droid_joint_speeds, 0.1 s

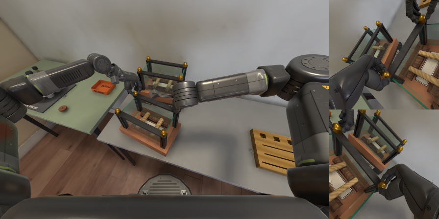R joints 95 28 -102 122 53 -88 105, 419 -59 215, -1 0 -100, 99 -13 -1, 17, tips 17 31 124, 21 63 125, 3 63 125, -13 57 121, -28 60 109. L joints 86 46 -90 88 98 -52 -17, 538 164 214, -1 0 -100, -56 83 0, 16, tips 17 -31 124, 20 -65 125, 4 -58 125, -12 -57 122, -28 -58 109. Torso joints 365. Base. Head 0 51. Camera 72 2 651, 62 0 -79, 0 -100 0

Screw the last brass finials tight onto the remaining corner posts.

[-0.02, -0.06, 0.02, -0.04, 0.03, -0.12, 0.15, 0.97, -0.004, -0.006, 0.011, 0.000, 0.000, 0.000, 0.000, 0.000, 0.000, 0.000, 0.000, 0.000, 0.000, 0.000, 0.000, -0.12, -0.15, 0.21, -0.35, 0.48, -0.34, -1.04, 0.99, 0.000, 0.000, 0.000, 0.000, 0.000, 0.000, 0.000, 0.000, 0.000, 0.000, 0.000, 0.000, 0.000, 0.000, 0.000, 0.000, 0.000, 0.000, 0.00, 0.00, 0.00]
